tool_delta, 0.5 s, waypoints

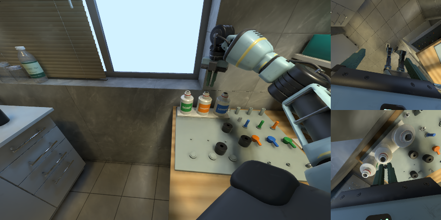R 227 243 553, 0 100 -1, 82 0 -57, 10. L -321 105 -25, 0 100 0, 84 0 54, 110. Base. Head -33 36. Camera 455, 0 59 80, 100 0 0

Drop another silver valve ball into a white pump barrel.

R504492497500501500497 L500500500 B500500500
